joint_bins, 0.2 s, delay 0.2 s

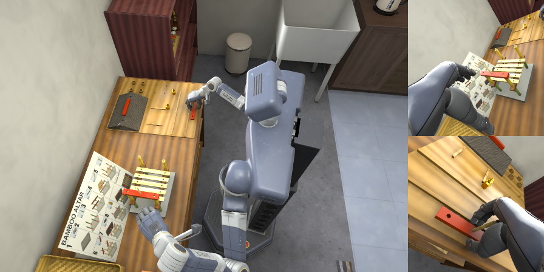R joints 95 24 -72 93 42 -68 -32, 441 -382 31, 0 0 -100, 98 17 0, 29, tips 15 25 124, 24 69 126, 6 69 125, -10 40 66, -21 39 59. L joints 100 70 -38 101 113 -104 -31, 313 409 395, 19 -15 -97, -77 60 -24, 96, tips 15 12 123, 21 -106 124, 4 -106 125, -13 -107 122, -28 -104 102. Torso joints 624. Base. Camera 84 602 1374, 15 -51 -85, -96 -29 0

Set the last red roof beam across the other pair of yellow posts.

126 124 134 129 126 125 125 78 128 128 128 128 128 128 128 127 128 128 128 128 128 128 128 128 128 128 128 128 128 128 255 128 128 128 128 128 128 128 128 128 128 128 128 128 128 128 128 128 128 128
